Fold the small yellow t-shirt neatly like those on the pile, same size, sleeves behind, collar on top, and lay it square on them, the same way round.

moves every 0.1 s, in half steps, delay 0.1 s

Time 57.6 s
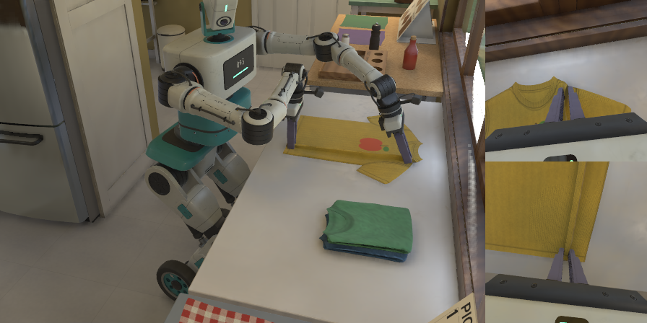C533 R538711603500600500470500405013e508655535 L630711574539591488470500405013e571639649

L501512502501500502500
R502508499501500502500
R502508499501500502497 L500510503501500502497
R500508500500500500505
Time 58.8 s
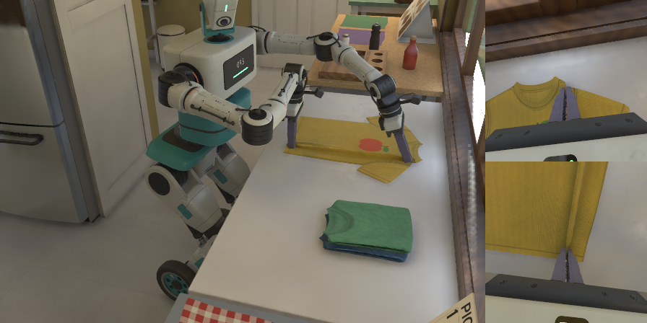C533 R538711603500600500470501405004e508655534 L630710574539591488470500405004e572639649

hold
R500506500
hold
R500508500
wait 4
R499492498 L500496500498500501500
R499474498 L500480500495500504500
R500456500e503452497 L499458498493500504500
R500444500498500501500e506436500 L499444496491498502500
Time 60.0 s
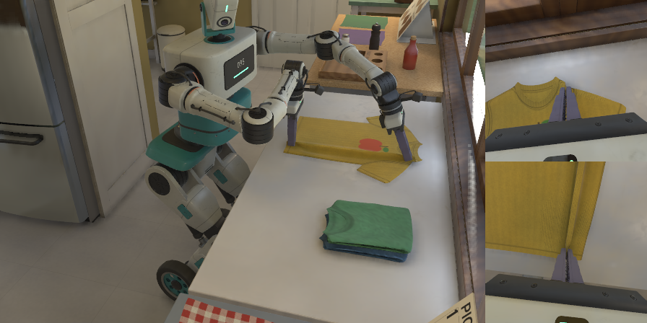C533 R538708602500600501470501405004e508654534 L630708574537592486470498405004e572638651

R499440496 L499442496488498502500
R498442494e498450501 L498446494487500503500
R498442491e492440496 L497444490483500504500
R494444487e488450492 L496444485480500504500
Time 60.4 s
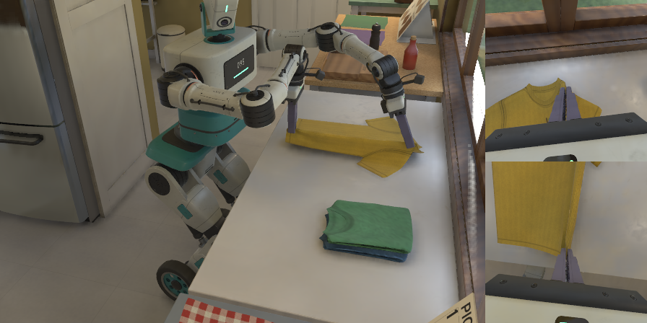C533 R538694601500600500470500405004e508641534 L630695573536591478471488405004e574632656

R492446481e480450485 L493444480477500504500
R492446478e477444488 L494444477477500504500
R492446475 L492446475478500505500
R491450474e476464486 L491450474478500505500
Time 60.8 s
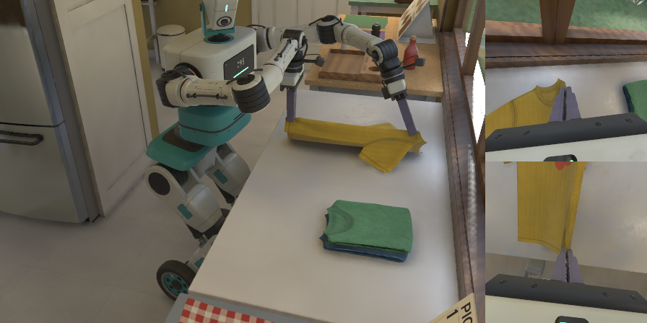C533 R536682597500600500470500405004e504629531 L628682568534586463471472408004e575628662

R490452472e471456488 L494452474478498505500
R491454474e473460489 L492452475478498505500
R491456474e471464490 L491456474477500504500
R493458472e468462490 L491458474477500504500
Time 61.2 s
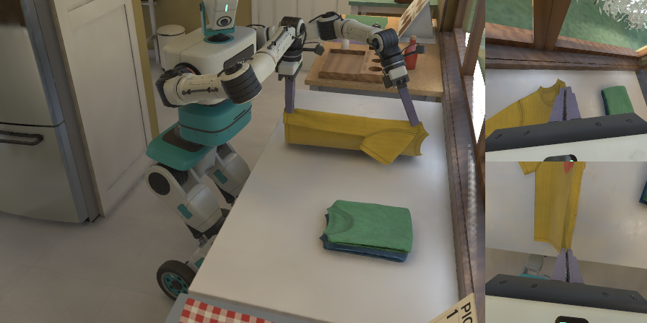C533 R535671591500600500470500405004e498620528 L626671562531580449474456414004e576626665

R493460472e471470490 L491460471477498506500
R490462472e475480489 L491460471477498506500
R488462471e471478490 L491464471478498505500
R490462469498500501500e465468493 L490462469478498505500
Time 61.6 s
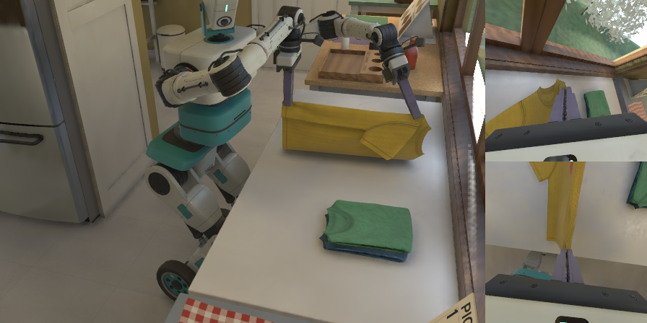C533 R533662585500600500470500405004e492614525 L625662556529571436477441423004e576627667

R489462468e462464495 L489462468477500504500
R489462468e461468494 L489462468477500504500
R490462466e465478493 L490462466478498505500
R489464465e466480494 L489462465478498505500
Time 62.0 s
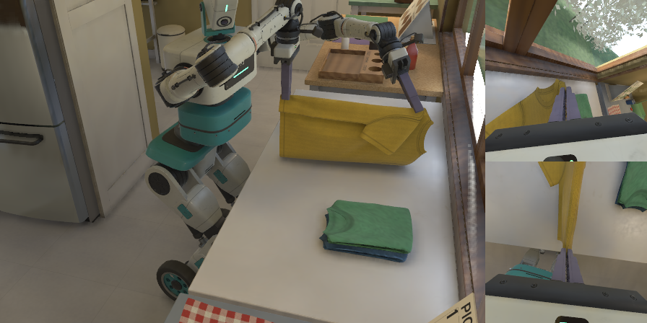C533 R530653577500600500470500405004e483607524 L622654549527561425479428434004e577627668

R488464463e465478495 L488462463478498505500
R488462463e468482496 L489462465478498505500
R488460463e465478498 L488462463480498504500
R486462462e462476501 L488462461480498504500
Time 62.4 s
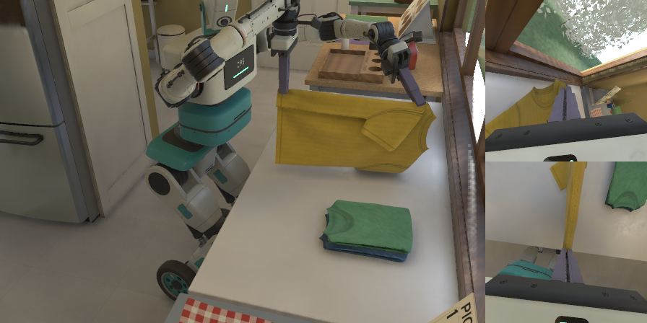C533 R528645569500600500470500405004e476602522 L620645541527549417483418446004e576628666

R485462460e461476504 L487460459481498505500
R487462459e466480503 L487462459483498504500
R487462456e465480505 L485462458483498504500
R486462455e465482505 L487460456480498504500
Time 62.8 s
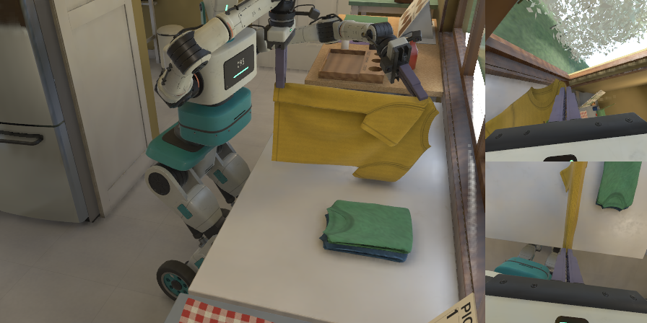C533 R525636560499600500470500405004e467597523 L617637532526538411487410457004e575628661

R484462456e467482507 L486462455480498504500
R486464455e473484505 L486462455481498505500
R485466458e480492501 L487466456483498504500
R488472463e481490505 L489472462487498503500
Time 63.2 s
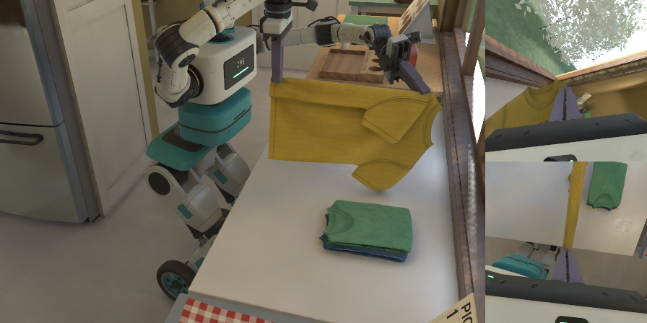C533 R522628550499600500470500405004e460594524 L614628522526526407491405470004e572628654

R491480471e482486510 L491478471490498503500
R493484482e485488510 L495482481491498502500
R498492491e491492508 L498492491
R500498497
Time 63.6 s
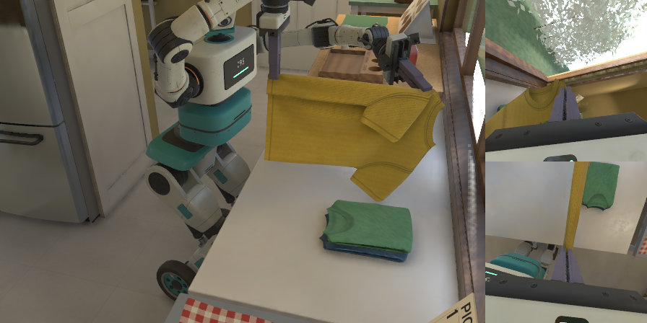C533 R520623544500600500470500405004e457591525 L612624516527520406493403477004e569628648

L500500500
hold
hold
hold
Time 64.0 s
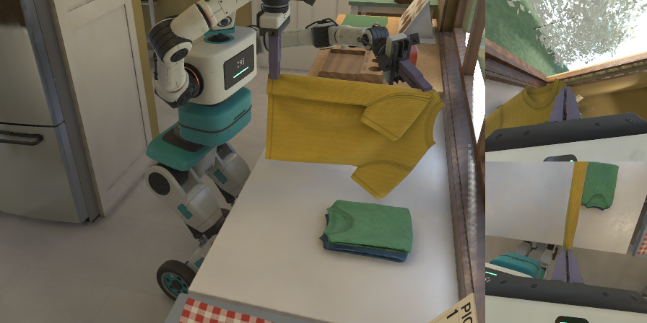C533 R520623544499600500470499405004e456591526 L612624516527520406493403477004e569628648

hold
hold
hold
hold
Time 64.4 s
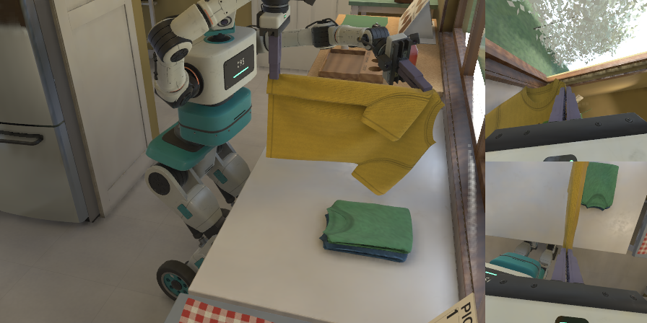C533 R520624544499600500470499405004e456591526 L612624516527520406493403477004e569628648

hold
hold
hold
hold
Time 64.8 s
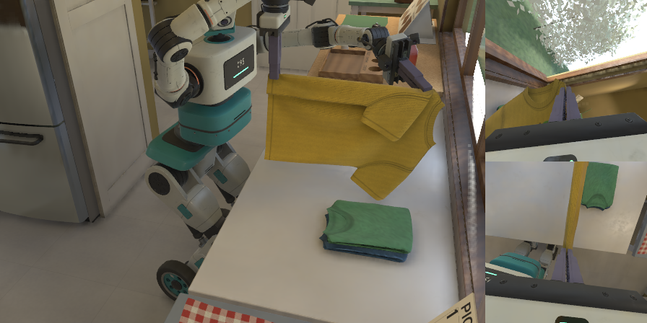C533 R520624544499600500470499405004e456591526 L612624516527520406493403477004e569628648

hold
hold
hold
hold
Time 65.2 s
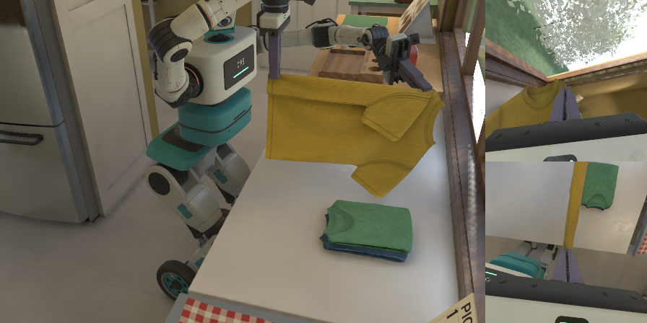C533 R520624544499600500470499405004e456591526 L612624516527520406493403477004e569628648

hold
hold
hold
hold
hold
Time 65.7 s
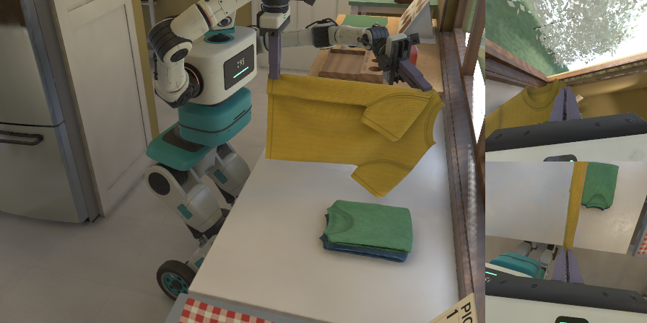C533 R520624544499600500470499405004e456591526 L612624516527520406493403477004e569628648

hold
hold
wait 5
R501510507 L502510506502500499500
R504522515 L506522513504500499500
